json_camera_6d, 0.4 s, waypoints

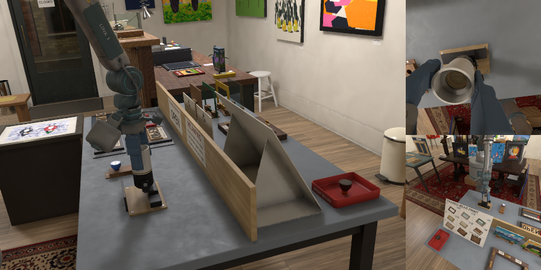R -186 87 1016, 8 93 36, -15 36 -92, 64. Base. Camera 559, -7 -93 -36
{"arm": {"position": [-0.186, 0.087, 1.016], "rotation": [0.986, -0.018, -0.165, -0.147, 0.364, -0.920], "gripper": 0.064}, "base": [0.000, 0.000, 0.000]}

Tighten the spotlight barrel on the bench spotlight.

{"arm": {"position": [-0.201, 0.086, 1.021], "rotation": [0.765, 0.182, -0.618, -0.640, 0.325, -0.696], "gripper": 0.045}, "base": [0.000, 0.000, 0.000]}
